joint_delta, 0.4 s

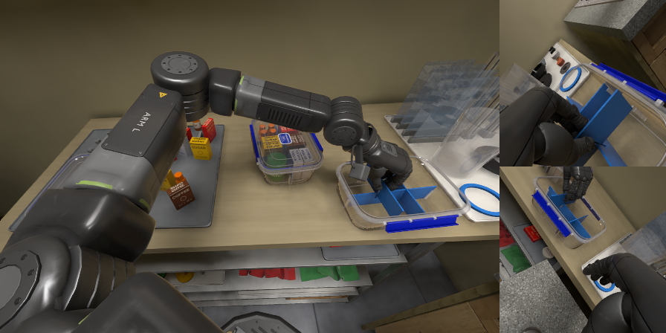R joints 97 76 -76 88 117 -80 -46, 459 -399 1021, 0 0 -100, 50 86 0, 96, tips 15 -12 123, 21 106 124, 4 106 125, -13 107 122, -28 104 102. L joints 104 27 -105 96 88 -31 4, 519 -37 931, 15 -12 -98, -38 91 -17, 0, tips 16 -43 124, 22 -58 127, 5 -54 125, -12 -53 121, -27 -49 109. Torso joints 249. Base. Head 34 43. Camera 100 44 1337, 55 41 -73, 55 -83 -5

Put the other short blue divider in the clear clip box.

Rt500500500i500500500 L495498498498494503502500t499487495i500505498m500507497r500500500l500500500 B500500500
